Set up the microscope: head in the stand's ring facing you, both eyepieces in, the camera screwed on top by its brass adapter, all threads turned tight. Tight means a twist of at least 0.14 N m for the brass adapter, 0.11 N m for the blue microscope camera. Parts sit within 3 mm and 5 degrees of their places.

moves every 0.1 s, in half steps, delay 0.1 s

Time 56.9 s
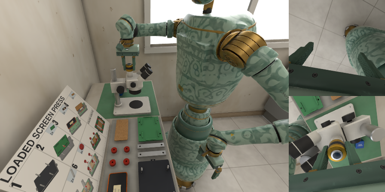C535 R475578430500600500402500519039e475540500 L576680350501600500474500597110e631583334

R502504499502572499500
R502504499500548500500
R502504499500540500500
R502504499501540498500
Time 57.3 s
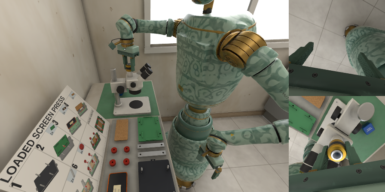C535 R475578430500600500424500565039e475534502 L576680350501600500474500597110e631583334

R502504499501540498500
R502504499501558498500
R502504499501590498500
R502504499501614498500
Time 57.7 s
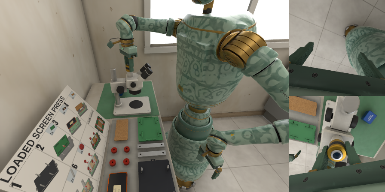C535 R475578430500600500455500589039e476530502 L576680350501600500474500597110e631583334

R504504499501620498500
R504504499501622498500
R504504499501622498500
R504504499501622498500
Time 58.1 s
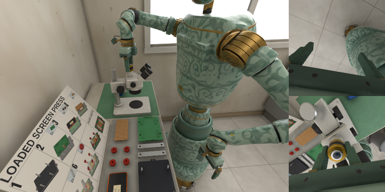C535 R475578430500600500539500592039e477520502 L576680350501600500474500597110e631583334

R504506499499624498500
R503506497499622498500
R503506497499620498500
R503506497499622498500
